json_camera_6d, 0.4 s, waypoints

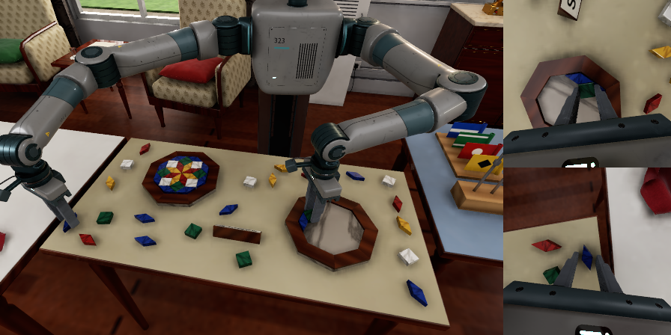R -534 150 818, -1 73 68, -88 -33 34, 40. L 176 131 819, -1 73 68, -26 -66 70, 34. Base. Camera 695, 1 -73 -68
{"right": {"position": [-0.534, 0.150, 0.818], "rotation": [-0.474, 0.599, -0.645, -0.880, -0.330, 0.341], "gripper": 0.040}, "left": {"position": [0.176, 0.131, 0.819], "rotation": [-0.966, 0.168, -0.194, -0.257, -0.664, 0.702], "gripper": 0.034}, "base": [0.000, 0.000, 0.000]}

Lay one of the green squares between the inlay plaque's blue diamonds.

{"right": {"position": [-0.534, 0.150, 0.817], "rotation": [-0.467, 0.600, -0.650, -0.885, -0.318, 0.341], "gripper": 0.004}, "left": {"position": [0.176, 0.131, 0.819], "rotation": [-0.966, 0.169, -0.193, -0.257, -0.664, 0.702], "gripper": 0.049}, "base": [0.000, 0.000, 0.000]}
